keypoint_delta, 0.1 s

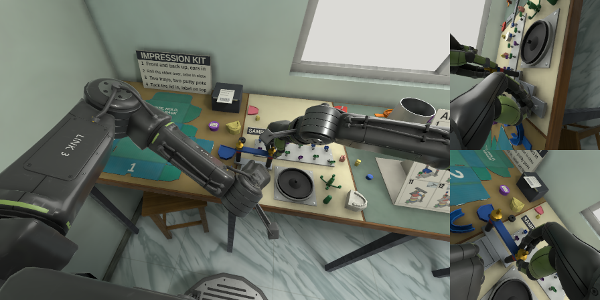R 146 468 384, 0 100 -1, -24 1 97, 16, tips 14 32 124, 24 64 125, 6 62 124, -10 42 57, -22 40 52. L 68 534 303, -26 90 34, -76 2 -65, 0, tips 12 -41 123, 23 -46 121, 7 -52 124, -10 -41 61, -22 -40 55. Base. Camera 562, 0 77 64, 100 0 0

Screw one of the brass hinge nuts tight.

R499500502488500514514499485t502512497i499494498m500497499r500500500l500501499 L497511497497500498497501498t501497499i503493504m500501500r500500500l501500500 B500500500
